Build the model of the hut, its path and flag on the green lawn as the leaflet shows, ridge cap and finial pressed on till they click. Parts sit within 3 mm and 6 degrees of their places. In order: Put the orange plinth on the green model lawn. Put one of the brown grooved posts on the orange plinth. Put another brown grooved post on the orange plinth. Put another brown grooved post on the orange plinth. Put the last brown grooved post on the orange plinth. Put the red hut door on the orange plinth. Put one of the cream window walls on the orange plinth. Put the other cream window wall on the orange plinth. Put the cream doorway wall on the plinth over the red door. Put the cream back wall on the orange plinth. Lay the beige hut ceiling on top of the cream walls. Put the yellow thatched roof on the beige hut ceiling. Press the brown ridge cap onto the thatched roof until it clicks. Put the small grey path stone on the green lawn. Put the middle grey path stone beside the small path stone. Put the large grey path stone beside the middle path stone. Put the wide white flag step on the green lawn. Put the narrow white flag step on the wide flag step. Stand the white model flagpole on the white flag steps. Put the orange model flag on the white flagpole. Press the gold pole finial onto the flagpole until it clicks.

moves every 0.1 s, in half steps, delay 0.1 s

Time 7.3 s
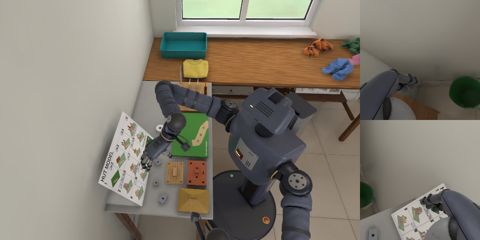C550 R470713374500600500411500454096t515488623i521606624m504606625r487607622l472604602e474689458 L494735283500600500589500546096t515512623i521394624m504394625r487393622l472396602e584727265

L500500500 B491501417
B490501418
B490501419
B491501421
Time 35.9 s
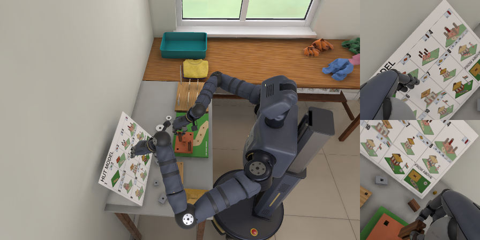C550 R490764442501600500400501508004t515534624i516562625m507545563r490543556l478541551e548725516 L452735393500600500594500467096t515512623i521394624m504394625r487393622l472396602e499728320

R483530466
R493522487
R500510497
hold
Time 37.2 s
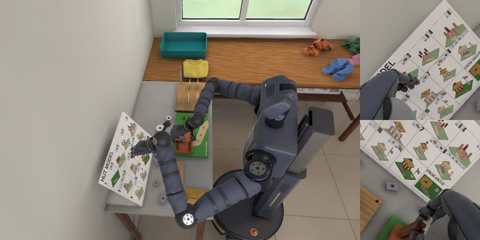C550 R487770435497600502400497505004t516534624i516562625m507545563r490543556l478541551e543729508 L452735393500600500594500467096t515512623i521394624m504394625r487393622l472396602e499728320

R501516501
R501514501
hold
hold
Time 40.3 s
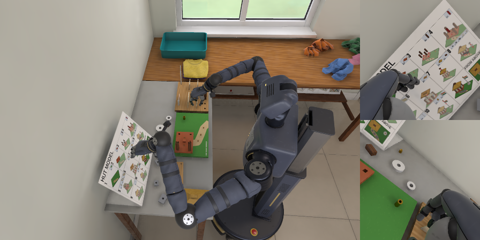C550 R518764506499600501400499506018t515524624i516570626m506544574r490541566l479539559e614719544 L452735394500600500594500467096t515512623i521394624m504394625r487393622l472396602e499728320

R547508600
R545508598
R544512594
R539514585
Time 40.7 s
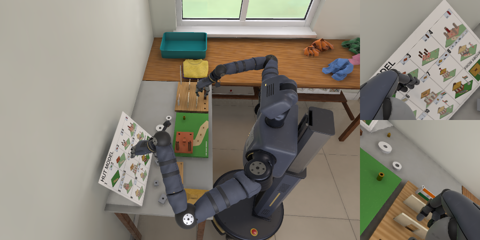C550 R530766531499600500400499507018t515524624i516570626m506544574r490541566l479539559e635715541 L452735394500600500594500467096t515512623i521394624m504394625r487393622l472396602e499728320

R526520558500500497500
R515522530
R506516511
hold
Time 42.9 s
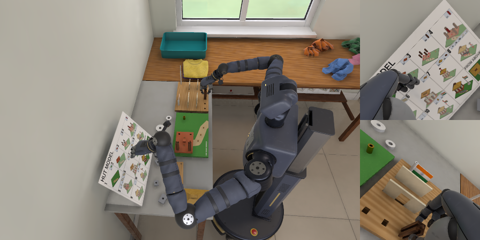C550 R535776542500600500400500507009t515530624i516563626m506544574r490541566l479539559e638715540 L452735394500600500594500467096t515512623i521394624m504394625r487393622l472396602e499728320

Rt500502499i501495498
Rt501508497i502491496m500500498r500500498l500500499
Rt501514496i502487495m500500497r500500497l500500497
Rt502516495i502487495m500500497l501500497
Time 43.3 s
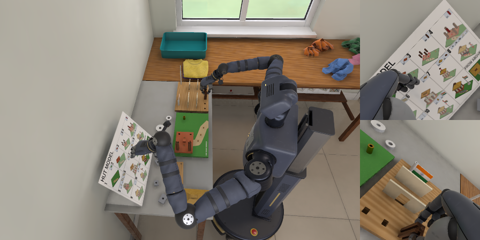C550 R535776542500600500400500507007t515530624i516559625m506544574r490541566l479539559e638715540 L452735394500600500594500467096t515512623i521394624m504394625r487393622l472396602e499728320

R500498500m500500497r500500497
R500486500m500500497r500500497l501501498
R500472497t502513496i502486495m500500497l500500498
R497466483m500500497r500500497l500500498
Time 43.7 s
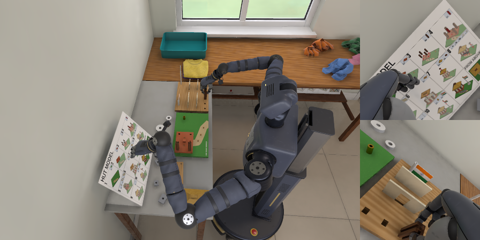C550 R535775542500600500400500507005t515532624i516559625m506544570r490540562l479540556e638715540 L452735394500600500594500467096t515512623i521394624m504394625r487393622l472396602e499728320

R495466466m500500497l500500498
R485462442m500500497r500500497l500501498
R477462422
R469470411t501514496m500500497r500501498l500501498
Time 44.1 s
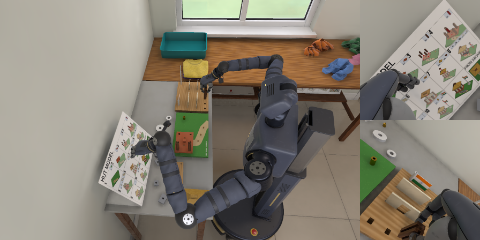C550 R533767534500600500400500507005t515531624i516559625m506544566r490540559l479540553e637715540 L452735394500600500594500467096t515512623i521394624m504394625r487393622l472396602e499728320

R461480409
R456488409
R452494410t502514496m500501499r499501499l500501499e412512516
R449500410
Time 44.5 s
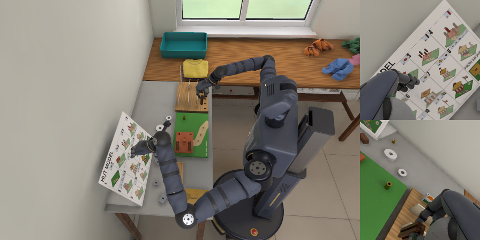C550 R525762515500600500400500507005t515531624i516559625m506544564r490541557l478541551e624718543 L452735394500600500594500467096t515512623i521394624m504394625r487393622l472396602e499728320

R447502412
R446506413499502501500r500501499
R443508416
R442510417500500500500
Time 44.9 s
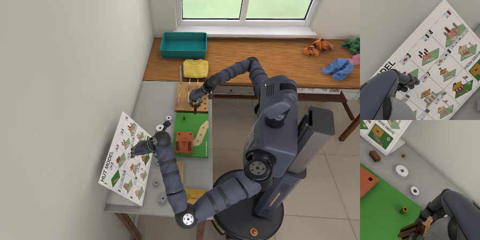C550 R512763493500600500400500508006t515531624i516559625m506545563r490542556l478542551e595722543 L452735394500600500594500467096t515512623i521394624m504394625r487393622l472396602e499728320

R442510417e390510468
R440512419e394506461
R439512420 Le501498496
R443512427
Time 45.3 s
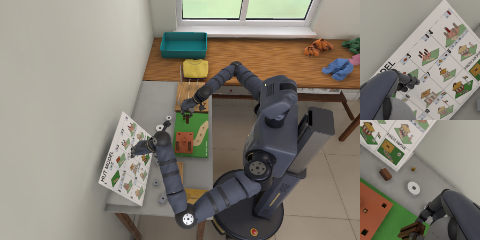C550 R500765477500600500400500508006t515531624i516559625m506545563r490543556l478542551e577724537 L452735394500600500594500467096t515512623i521394624m504394625r487393622l472396602e499728320

R450512440
R468516461
R485514481
R496508493
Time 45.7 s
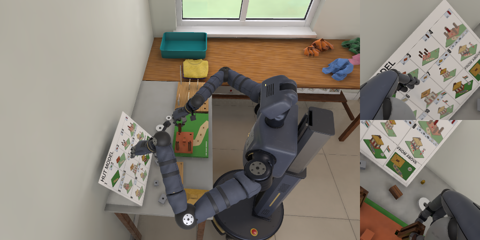C550 R489768464500600500400500508006t515531624i516559625m506545563r490543556l478542551e561726528 L452735393500600500594500467096t515512623i521394624m504394625r487393622l472396602e499727320

hold
R500500500
hold
hold
R499502501501498499500
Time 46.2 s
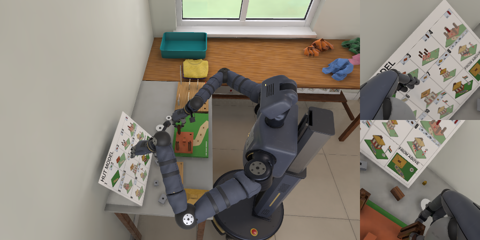C550 R488769463500600500400500508006t515531624i516559625m506545563r490543556l478542551e560727527 L452735393500600500594500467096t515512623i521394624m504394625r487393622l472396602e499727320

R499504501501494499500
R497504500
R500506500
R501506499
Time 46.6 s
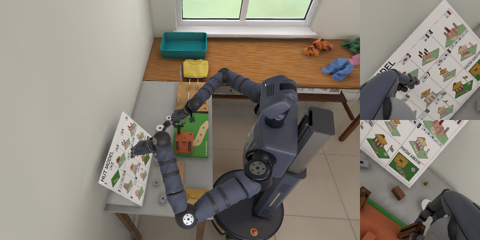C550 R488770463501600500400501505006t515531624i516559625m506545563r490543556l478542551e560727527 L452735394500600500594500467096t515512623i521394624m504394625r487393622l472396602e499727320

R500508500
R500514500
R500518500
hold
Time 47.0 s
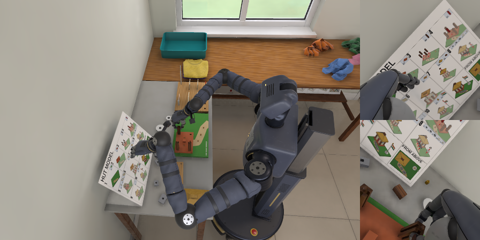C550 R488773463501600500400501505006t515531624i516559625m506545563r490543556l478542551e561729527 L452735394500600500594500467096t515512623i521394624m504394625r487393622l472396602e499727320

R500502500
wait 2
Rt501507498i501493498
Rt501500500i500499500
Rt500498500i500501500
Rt500497500i500503500
Rt500497500i500504500
Rt500495500i499507500m500500502r500499502l500499501
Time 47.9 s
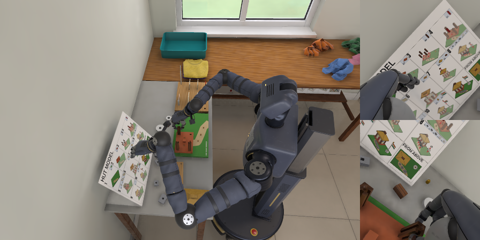C550 R488773463501600500400501505009t515529624i516561626m506545563r490543556l478542551e561729527 L452735393500600500594500467096t515512623i521394624m504394625r487393622l472396602e499727320

Rt500498500m500498506r500497503l501498505
Rm500499504r500498506l500499504
Rm500499507r500499504l501498504
Rr500500503l500499504
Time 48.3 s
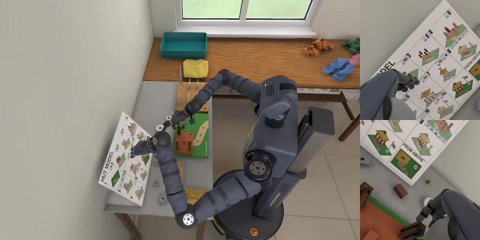C550 R488773463501600500400501505015t515526624i515568626m506544568r490540561l478540555e561729527 L452735393500600500594500467096t515512623i521394624m504394625r487393622l472396602e499727320

R500490500m500500505r500500502l501499504
R501474501r500500502
R507460513t500498500i500502500m500500502r500500502
R517454531r500500502l500500501
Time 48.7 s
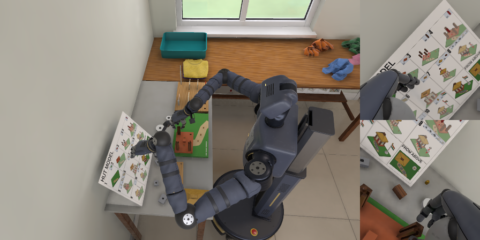C550 R488770463500600500400500505015t515526624i515568626m507543573r490540564l479539559e561727528 L452735393500600500594500467096t515512623i521394624m504394625r487393622l472396602e499727320

R529460556r500500502
R541470580
R548482593e594482551
R551492595
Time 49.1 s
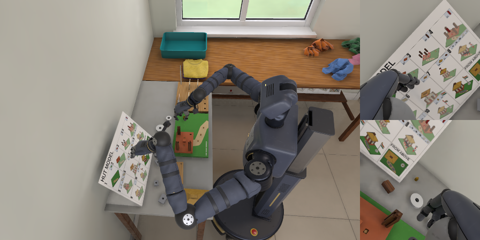C550 R494762475500600501400500505018t515524624i515570626m507543574r490540565l479539560e571724534 L452735393500600500594500467096t515512623i521394624m504394625r487393622l472396602e499727320

R551498595500502500500
R550502594
R548502595
R551504595
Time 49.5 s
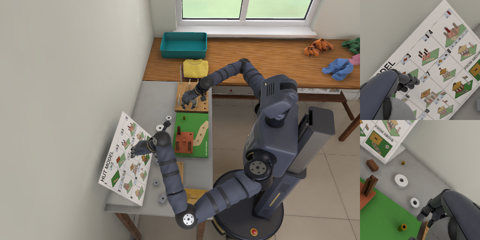C550 R505761496500600500400500506018t515524624i515570626m507543574r490540566l479539560e594722543 L452735394500600500594500467096t515512623i521394624m504394625r487393622l472396602e499727319

R551504595
R551506595500502500500
R551506595
R550506594
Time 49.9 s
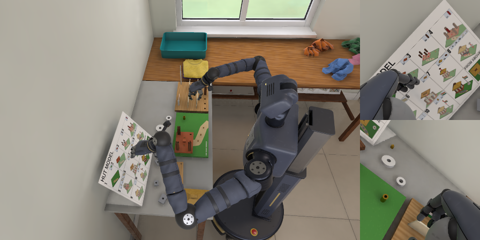C550 R517762517500600500400500507018t515524624i515570626m507543574r490540566l479539560e616719544 L452735394500600500594500467096t515512623i521394624m504394625r487393622l472396602e499727319

R548506595
R548508595
R548512593500502500500e551492486
R547518588e541494488
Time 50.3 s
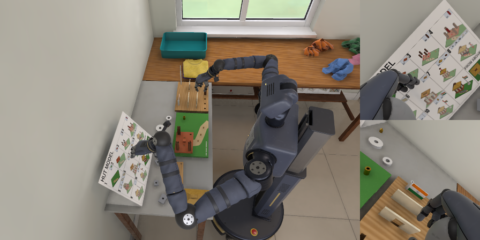C550 R529764541500600500400500507018t515524624i515570626m507543574r490540566l479539560e635715541 L452735394500600500594500467096t515512623i521394624m504394625r487393622l472396602e499727319

R537524570e526496492
R521528541500502500500e511498497
R508524517e503500500
R501510504500500500500e499500501
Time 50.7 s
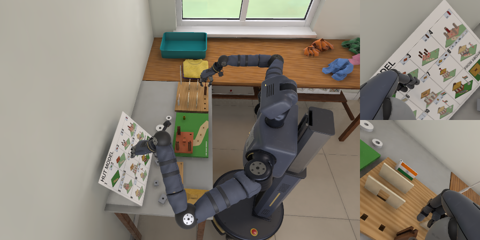C550 R536769553500600500400500508018t515524624i515570626m507543574r490540566l479539560e638714540 L452735394500600500594500467096t515512623i521394624m504394625r487393622l472396602e499727320

Re500500500
hold
hold
R500508500
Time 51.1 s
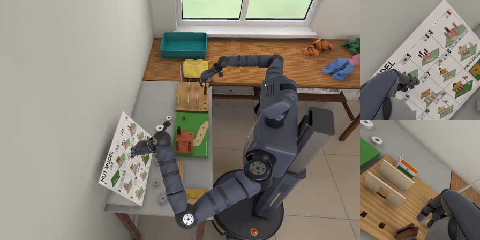C550 R536770554500600500400500508018t515524624i515570626m507543574r490540566l479539560e638714539 L452735394500600500594500467096t515512623i521394624m504394625r487393622l472396602e499727320

R500516500
R500520500
R500518500
R500516500
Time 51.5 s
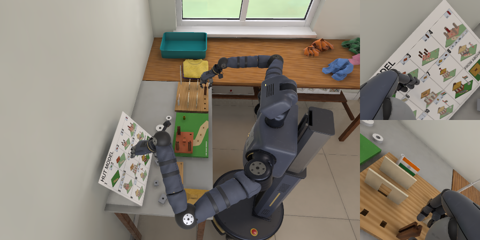C550 R536774554500600500400500508018t515524624i515570626m507543574r490540566l479539560e638715540 L452735394500600500594500467096t515512623i521394624m504394625r487393622l472396602e499727320

R500512500
hold
hold
Rt500504500i500495500
Rt500505500i500494500
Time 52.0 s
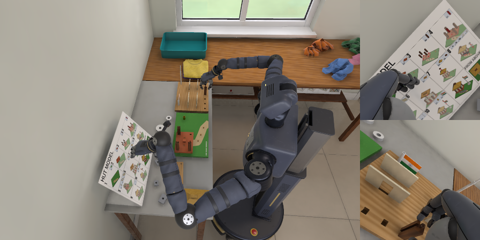C550 R536776554500600500400500508018t515524624i515570626m507543574r490540566l479539560e637715540 L452735394500600500594500467096t515512623i521394624m504394625r487393622l472396602e499727320

Ri500494500
Rt500504500i501493500
Rt500503500i501494500
Rt500503500i501493499
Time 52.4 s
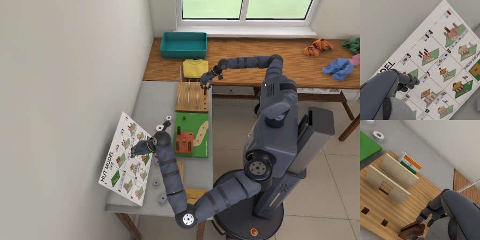C550 R536776554500600500400500508008t515530624i516562626m507543574r490540566l479539560e637715540 L452735394500600500594500467096t515512623i521394624m504394625r487393622l472396602e499727320

Rt500499500i500497499
Rt500506499i501493498m500500499l500500499
Rt501512496i502489496m500500497r500500497l501500497
Rt501516495i502487495
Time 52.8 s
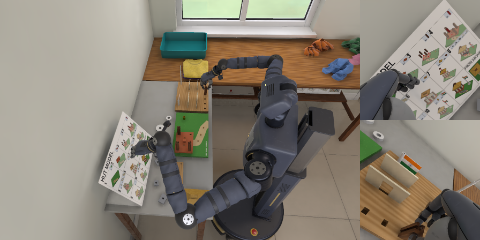C550 R536776554500600500400500508007t515529625i516559625m507543574r490540566l479539559e638715540 L452735394500600500594500467096t515512623i521394624m504394625r487393622l472396602e499727320

R500498500m500500497r500500497l501501497
R499486499i502486495m500500497r500500497l501501497
R499474496m500500497
R499466482t502514496m500500497r500500497l500500498
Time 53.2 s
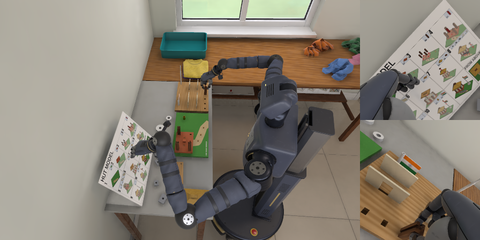C550 R536775554500600500400500508005t515531624i516558625m507544570r490540562l479540556e638715540 L452735394500600500594500467096t515512623i521394624m504394625r487393622l472396602e499727320

R495464463
R485468436m500500497r500501497l500500498
R480474413
R476482404m500500497l500501498
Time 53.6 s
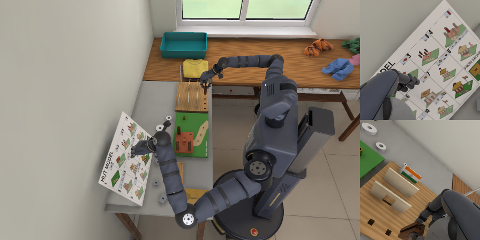C550 R534767545500600500400500508005t515531624i516558625m507544567r490540559l479540553e638714540 L452735394500600500594500467096t515512623i521394624m504394625r487393622l472396602e499727320

R473490401m500500497r499501499
R470494401
R470498401m500501499r500501499l500501499
R470500401e433514515
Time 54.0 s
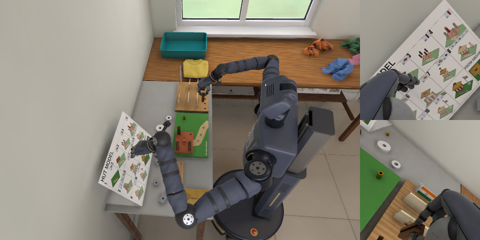C550 R528765524500600500400500508005t515531624i516558625m507544563r490541557l478541551e631717542 L452735394500600500594500467096t515512623i521394624m504394625r487393622l472396602e499727320

R469502402e422512512
R466502402r499501499
R467502401
R466502402
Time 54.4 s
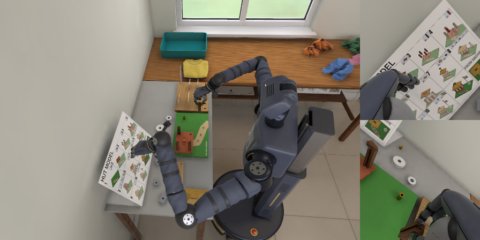C550 R521765502500600500400500508006t515531624i516558625m507545563r490542556l478542551e614720544 L452735393500600500594500467096t515512623i521394624m504394625r487393622l472396602e499727320

R466504402
R466504402
R466506405e387510468
R466506408e393508462
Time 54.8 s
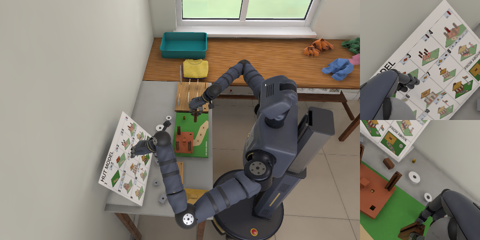C550 R513766477500600500400500508006t515531624i516558625m507545563r489542556l478542551e583725539 L452735394500600500594500467096t515512623i521394624m504394625r487393622l472396602e499727320

R468506416
R479512442
R490516470
R497512491
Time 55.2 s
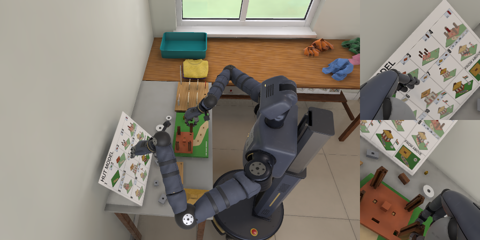C550 R507768463500600500400500508006t515531624i516558625m507545563r489542556l478542551e569727533 L452735393500600500594500467096t515512623i521394624m504394625r487393622l472396602e499728320

hold
R500500500
hold
hold
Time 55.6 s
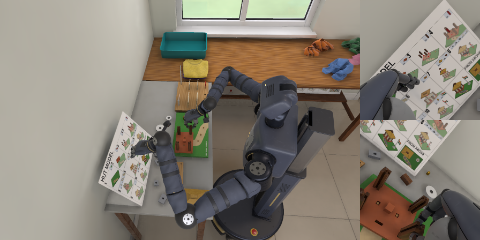C550 R506769461500600500400500508006t515531624i516558625m507545563r489542556l478542551e568728532 L452735394500600500594500467096t515512623i521394624m504394625r487393622l472396602e499728320

R500500500500506497500
R499502501500510497500
R499504501
R499506501500502500500
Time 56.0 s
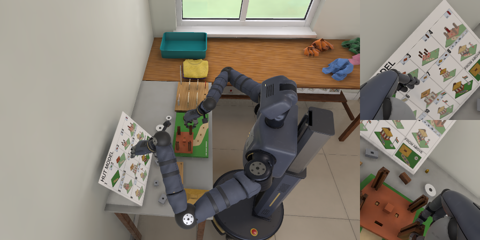C550 R506770461501600500401501513006t515531624i516558625m507545563r489542556l478542551e567728531 L452735394500600500594500467096t515512623i521394624m504394625r487393622l472396602e499728320

R500506500
R500508500
R500514500
R500518500
